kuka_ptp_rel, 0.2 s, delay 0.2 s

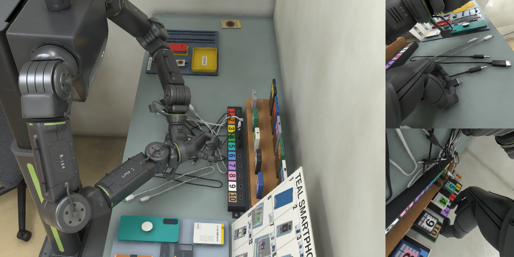R joints 8 39 -52 114 -53 -24 -1, 487 -83 105, 98 -12 -14, 12 99 0, 13, tips 14 21 91, 14 58 91, 5 37 63, -9 34 55, -18 32 50. L joints 28 34 -72 108 54 -45 11, 312 -30 -2, -35 -22 -91, -54 84 0, 5, tips 15 -27 90, 15 -51 92, 5 -37 62, -8 -34 56, -18 -33 50. Torso joints 794. Base. Camera 492 -991 1109, -7 70 -71, 99 11 0

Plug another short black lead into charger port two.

R: GRIP(13.4)
L: GRIP(0.0)
L: SET_middle({middle_x 0.0, middle_y 0.0, middle_z -1.1})
L: SET_ring({ring_x 0.0, ring_y 0.0, ring_z -1.3})
